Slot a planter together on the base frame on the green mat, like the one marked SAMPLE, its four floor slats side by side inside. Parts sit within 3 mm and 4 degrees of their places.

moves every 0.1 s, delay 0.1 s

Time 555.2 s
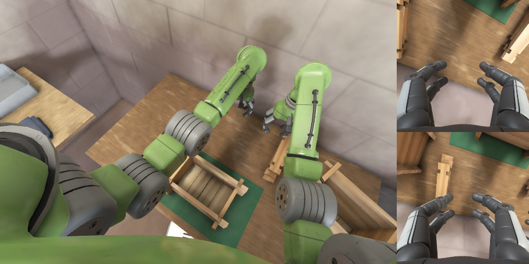C560 R578646339499600499404499527034t519475646i518525646m482525646r482475646e560604269 L539657367500600500402500519061t518539646i518462646m482462647r482538647e492602306 E513560

R542490512501496499500
R527494507501497499500
R512495504
hold
hold
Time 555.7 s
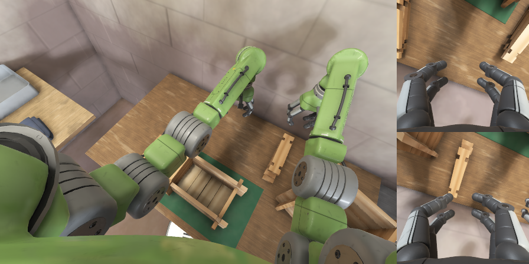C560 R593643344499600500402499522034t519475646i518525646m482525646r482475646e566600275 L539658367500600500402500519061t518539646i518462646m482462647r482538647e491603305 E513560

R498499499500500499500
hold
hold
R498500500
L498500500
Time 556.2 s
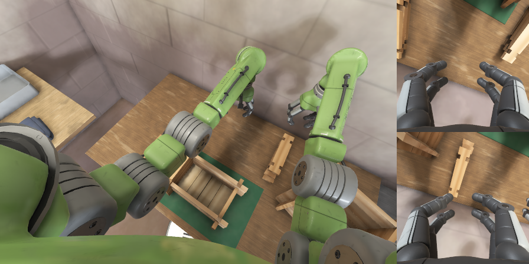C560 R594643344500600500402500522034t519475646i518525646m482525646r482475646e566601275 L539658367500600500402500519061t518539646i518462646m482462647r482538647e492603306 E513560

R497499499
hold
hold
hold
B498499496
